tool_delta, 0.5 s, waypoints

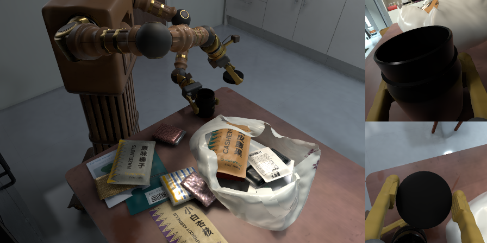R 199 610 955, 60 80 10, 17 0 -98, 78. L 96 742 926, 54 14 -83, -84 0 -55, 89. Camera 787, 0 67 74, 100 0 0

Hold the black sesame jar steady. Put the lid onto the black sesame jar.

R500490490503500495491 L500500500500500500490
